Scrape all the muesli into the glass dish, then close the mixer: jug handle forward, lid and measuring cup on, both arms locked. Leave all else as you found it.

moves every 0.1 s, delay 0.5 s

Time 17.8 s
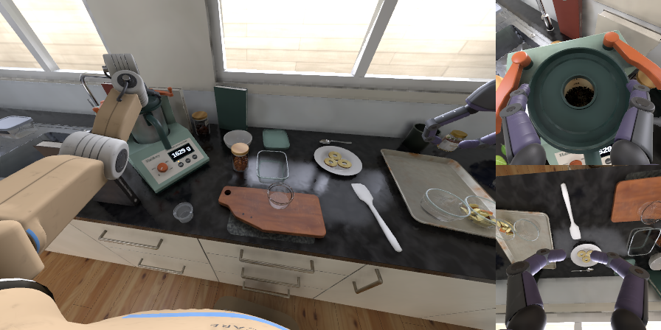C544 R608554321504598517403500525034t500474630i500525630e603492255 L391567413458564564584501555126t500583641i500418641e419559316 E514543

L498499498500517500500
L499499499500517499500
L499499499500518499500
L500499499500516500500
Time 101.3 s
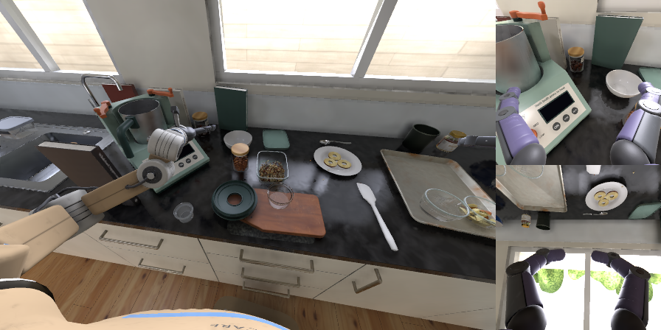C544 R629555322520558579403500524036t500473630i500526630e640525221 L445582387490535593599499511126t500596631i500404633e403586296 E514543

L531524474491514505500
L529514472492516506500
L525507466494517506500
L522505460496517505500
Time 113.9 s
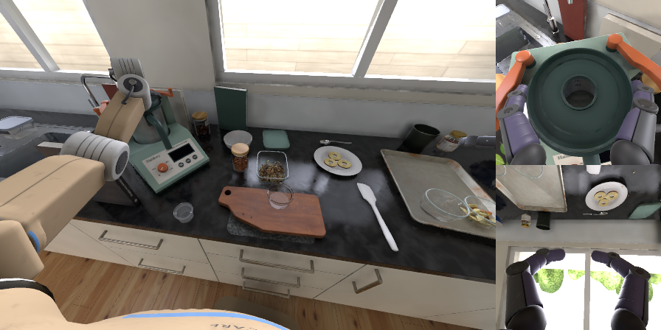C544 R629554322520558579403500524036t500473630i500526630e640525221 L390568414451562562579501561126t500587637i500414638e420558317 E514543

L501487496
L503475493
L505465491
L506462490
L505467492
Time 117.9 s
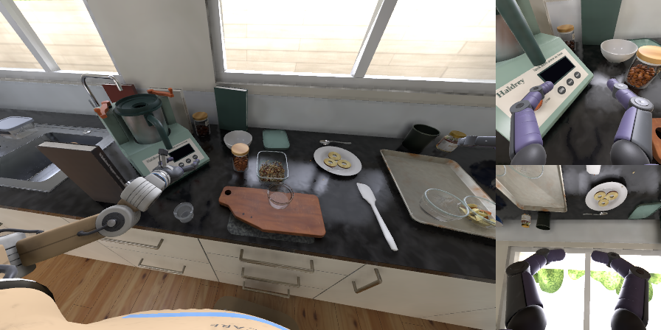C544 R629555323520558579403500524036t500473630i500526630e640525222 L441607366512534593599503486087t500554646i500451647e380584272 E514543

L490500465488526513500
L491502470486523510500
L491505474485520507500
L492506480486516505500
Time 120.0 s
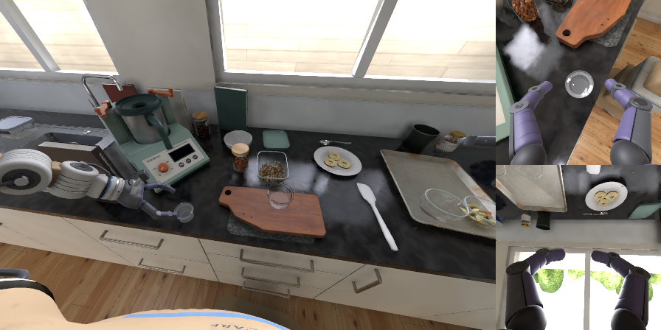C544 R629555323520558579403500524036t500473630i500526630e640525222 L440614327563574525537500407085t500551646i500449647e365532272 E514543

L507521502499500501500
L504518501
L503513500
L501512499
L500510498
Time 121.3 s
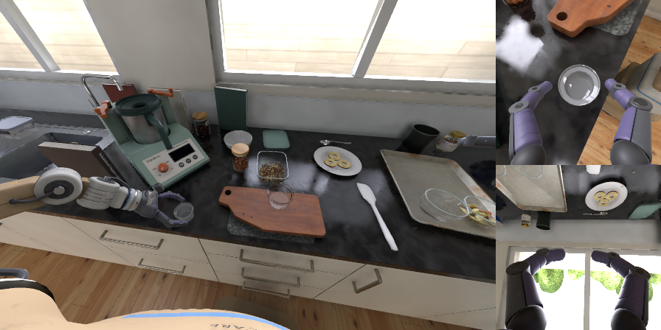C544 R629555323520558579403500524036t500473630i500526630e640525222 L443629328562574524536499407085t500551646i500449647e366557271 E514543

Lt500496500i500512500
Lt500507500i500501500
Lt500501499i500505499
Lt500495499i500510498
Lt500488498i500518496
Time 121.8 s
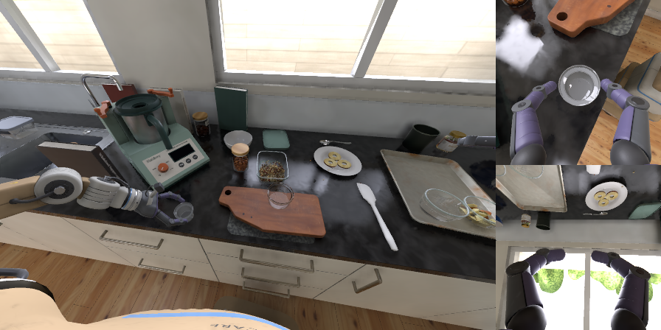C544 R629555323520558579403500524036t500473630i500526630e640525222 L443629328562575524536499407067t500542646i500458647e366557271 E514543

Lt500489499
L500497499t500487499i500518497
L500488499
L500479499501500500500
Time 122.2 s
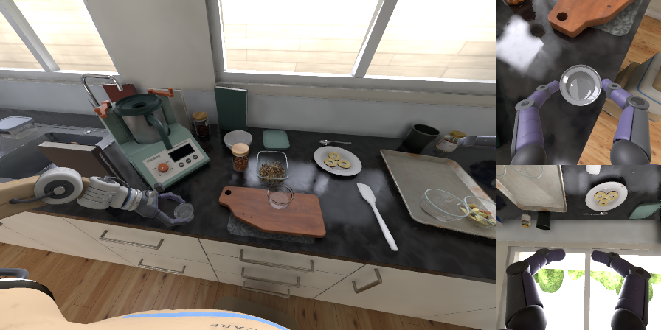C544 R629555323520558579403500524036t500473630i500526630e640525222 L443629328562575524536499407065t500545646i500464647e366557271 E514543

L500472499i500518496
L500470499
L500473499
L500481498
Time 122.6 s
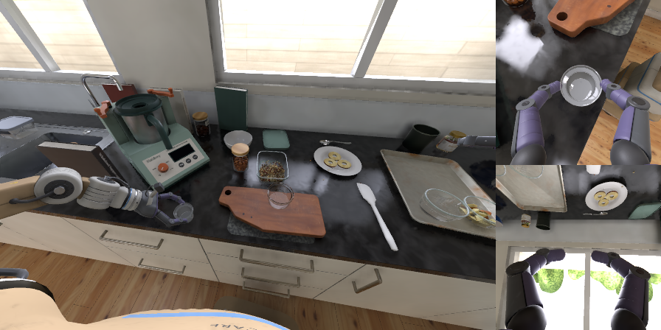C544 R629555323520558579403500524036t500473630i500526630e640525222 L443629328562575524536499407060t500543646i500466646e366557271 E514543

L500489498
hold
hold
hold
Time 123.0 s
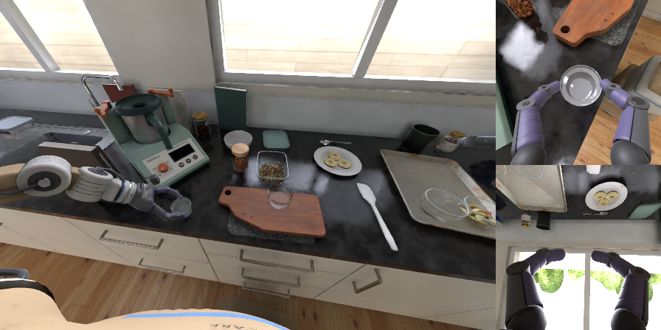C544 R629555323520558579403500524036t500473630i500526630e640525222 L443620328562575525537500407060t500543646i500466646e365547272 E514543

L496489508504503500500
L492478517509505501500
L490468523513507503500
L490460528516509504500
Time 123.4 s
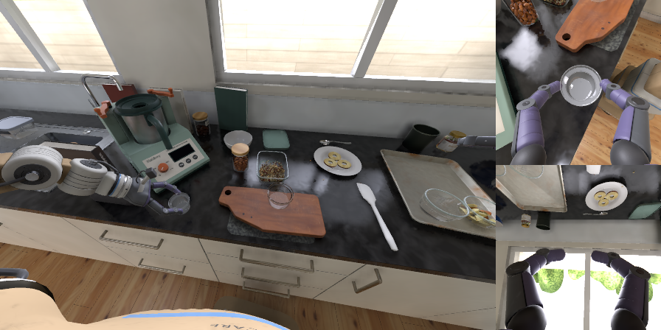C544 R629555323520558579403500524036t500473630i500526630e640525222 L444614328562575524537500407060t500543646i500466646e365542272 E514543

L491454529518508505500
L492452527518506506500e500512502
L492452525519504507500
L492452525521502508500
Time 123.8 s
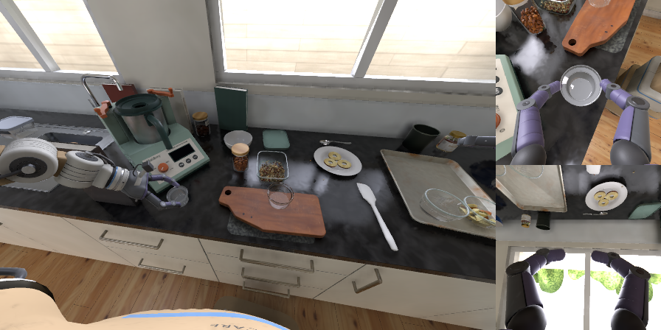C544 R629555323520558579403500524036t500473630i500526630e640525222 L442610332563573526533506406060t500543646i500466646e365540272 E514543

L490454526522499509500
L489455528522497509500
L488457530522495509500e507516515
L487458532523492509500e508515516
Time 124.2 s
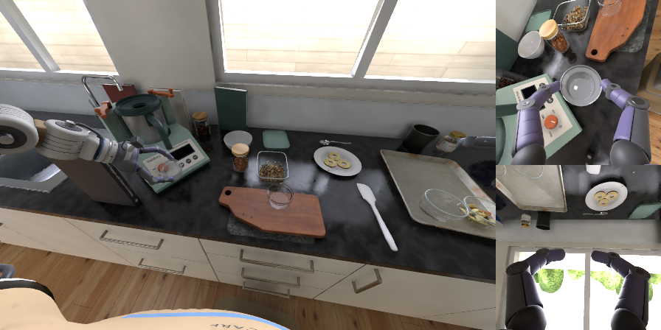C544 R629555323520558579403500524036t500473630i500526630e640525222 L438590347561569539520535408060t500543646i500466646e365540272 E514543

L486461534523489507500
L484463537522486506500
L481468538519483504500
L479472540517480502500
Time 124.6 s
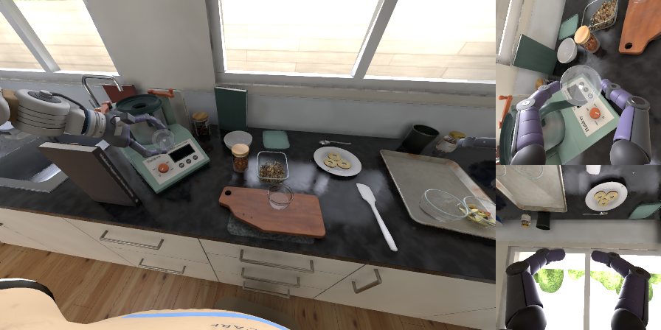C544 R629555323520558579403500524036t500473630i500526630e640525222 L434571359551561561515564424060t500543646i500466646e366545275 E514543

L476476541515476499500
L475480541511474495500
L475485538508472491500
L476489533504472487500
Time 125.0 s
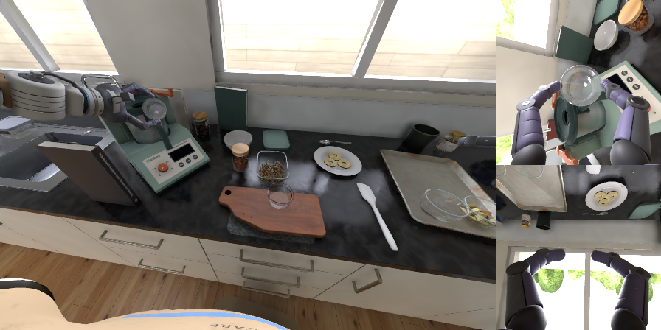C544 R629554323520558579403500524036t500473630i500526630e640525222 L427554375534542584517585450060t500543646i500466646e370549282 E514543

L477493526501473484500
L478496522499475482500
L479499517498477481500
L480500514497477479500
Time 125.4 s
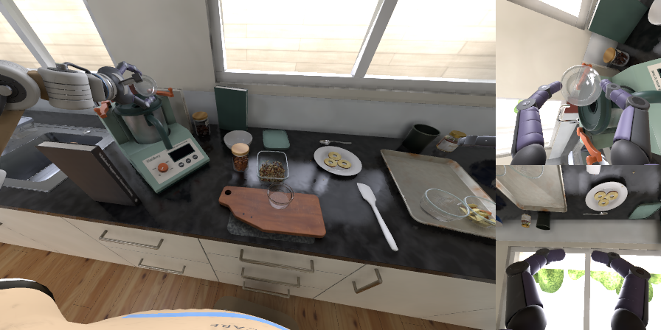C544 R629554323520558579403500524036t500473630i500526630e640525222 L416544394504525597533591475060t500543646i500466646e377555292 E514543

L482501511495479477500
L485503508495481476500
L487504506495482476500
L487505505495482476500
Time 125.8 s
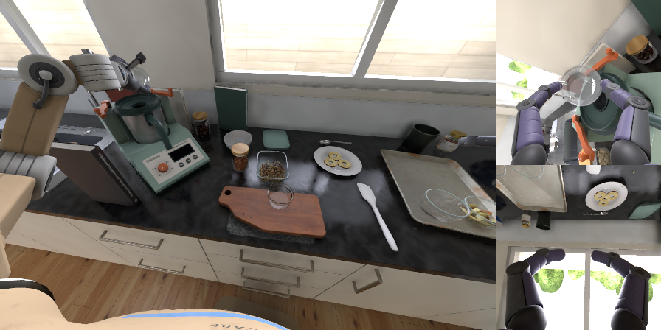C544 R629554322520558579403500524036t500473630i500526630e640525221 L405541405475528593559580491060t500543646i500466646e390557303 E514543

L488505504496483475500
L489505503497483474500
L489505502498484475500
L490505500498485477500
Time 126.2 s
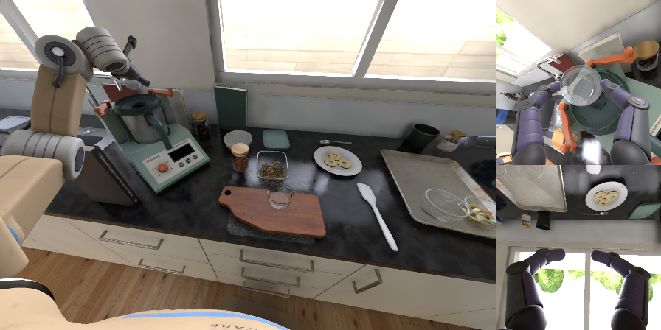C544 R629554322520558579403500524036t500473630i500526630e640525221 L398543410463545581582556507060t500543646i500466646e402553312 E514543

L492504499499487480500
L494503498500489485500
L495501498501491489500
L497500498501494493500
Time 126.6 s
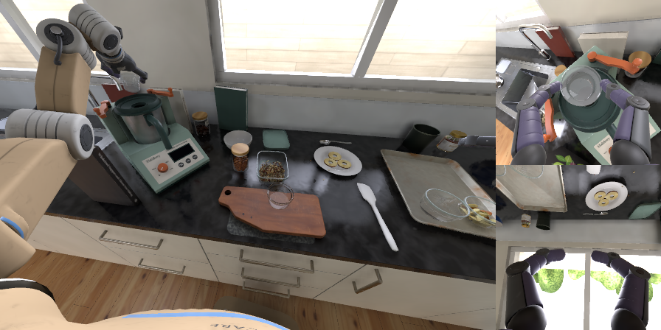C544 R629554322520558579403500524036t500473630i500526630e640525221 L394545412464561570593530522060t500543646i500466646e409544316 E514543

L498500498500497496500
hold
hold
hold
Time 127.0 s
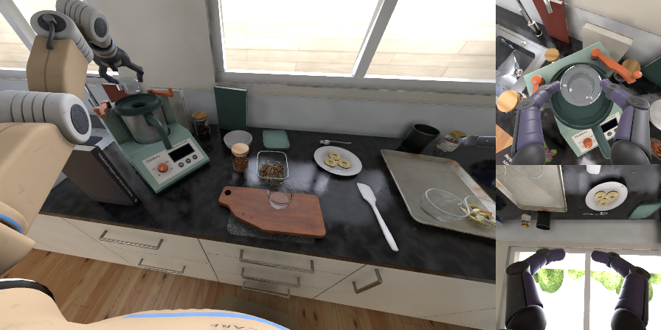C544 R629554322520558579403500524036t500473630i500526630e640525221 L390547413471573562591501541060t500543646i500466646e412536317 E514543

hold
hold
L500499496
hold
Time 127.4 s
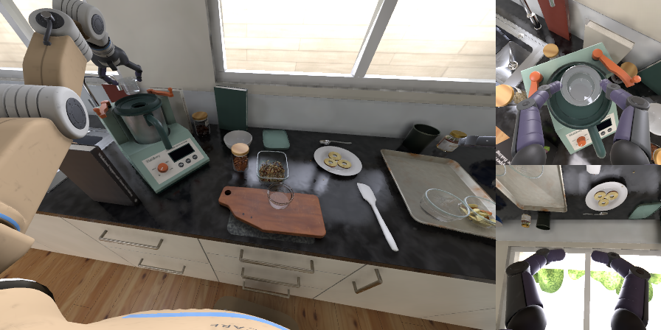C544 R629554322520558579403500524036t500473630i500526630e640525221 L390547413473574561589496544060t500543646i500466646e412533316 E514543

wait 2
L501509497500500501500
L502519497e498517501
L501523498500500501500e498520500
L500522497500500501500e497518499
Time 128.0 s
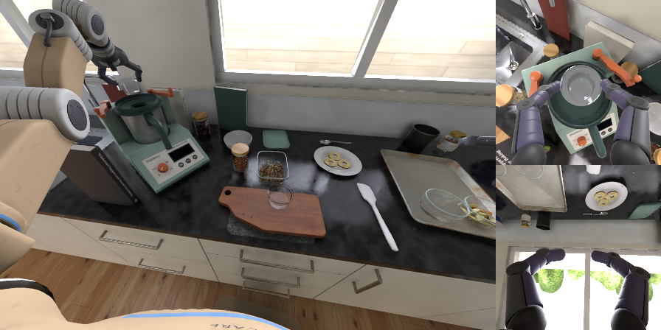C544 R629554322520558579403500524036t500473630i500526630e640525221 L390547412473574561590496544060t500543646i500466646e412534316 E514543

L500517497500500501500
L500513497
L500511498
L500512498
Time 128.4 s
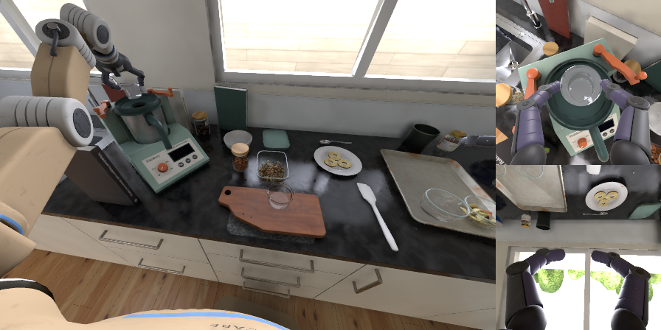C544 R629554322520558579403500524036t500473630i500526630e640524221 L390552412472574561590498545060t500543646i500466646e411538317 E514543

L500511498
L500511497
L500511497
L500510498t500491499i500514497
